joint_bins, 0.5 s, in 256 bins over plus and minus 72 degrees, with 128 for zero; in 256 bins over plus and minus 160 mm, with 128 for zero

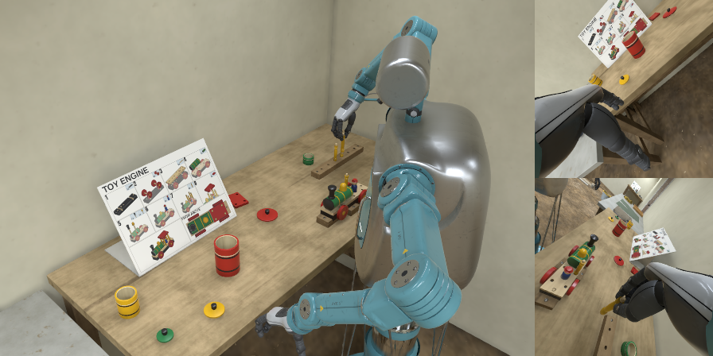R joints 13 124 -65 102 5 45 59, 250 -535 206, 1 -1 -100, 68 73 0, 6, tips 14 36 124, 21 59 126, 4 55 126. L joints 45 103 -88 131 36 -14 36, 285 375 108, 1 0 -100, -89 45 -1, 96, tips 15 12 123, 21 -106 124, 4 -106 125. Torso joints 382. Base. Camera 118 1194 1092, 20 -82 -53, -97 -23 -1

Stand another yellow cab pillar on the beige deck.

133 146 127 163 117 128 114 0 128 128 128 128 128 128 128 128 128 128 128 128 128 128 128 128 255 128 128 128 128 128 128 128 128 128 128 128 128 128
